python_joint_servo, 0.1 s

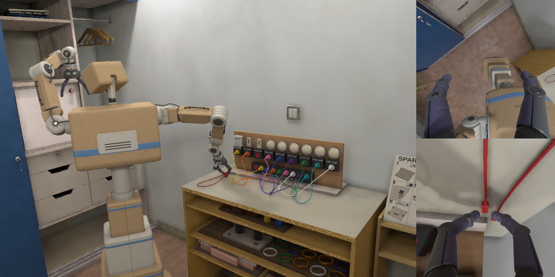R joints 87 121 -139 113 -11 -31 21, 127 -652 31, 32 -40 -86, 77 63 -1, 21, tips 0 -19 146, 0 18 146. L joints 161 13 -147 66 79 115 13, 333 197 588, 15 -1 -99, 0 -100 1, 126, tips 0 75 146, 0 -74 147. Torso joints 586. Base. Camera -1755 35 741, 93 -29 -23, -31 -95 -5
right.servo_j([1.518, 2.120, -2.419, 1.968, -0.183, -0.540, 0.375])
right.gripper.move(0.021)
right.move_thumb(0.000, -0.019, 0.146)
right.move_index(0.000, 0.018, 0.146)
left.servo_j([2.811, 0.223, -2.566, 1.152, 1.378, 2.008, 0.232])
left.gripper.move(0.126)
left.move_thumb(0.000, 0.075, 0.146)
left.move_index(0.000, -0.074, 0.147)
torso.move(0.586)
base.move(0.000, 0.000, 0.000)

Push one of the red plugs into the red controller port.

right.servo_j([1.552, 2.096, -2.486, 1.935, -0.141, -0.538, 0.367])
right.move_index(0.000, 0.019, 0.146)
